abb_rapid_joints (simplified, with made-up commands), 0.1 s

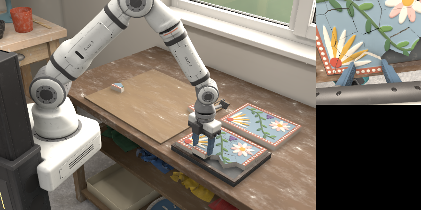R joints 62 39 111 0 30 -41, 298 -441 60, 0 0 -100, -35 -94 0, 57. Torso joints 527. Base. Camera -742 -825 873, 76 41 -51, 48 -88 1
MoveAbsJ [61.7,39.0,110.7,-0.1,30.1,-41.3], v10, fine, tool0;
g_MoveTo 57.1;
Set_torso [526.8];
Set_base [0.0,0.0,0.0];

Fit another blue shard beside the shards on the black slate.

MoveAbsJ [61.6,39.6,110.5,-0.1,29.7,-41.2], v30, fine, tool0;
g_MoveTo 47.2;
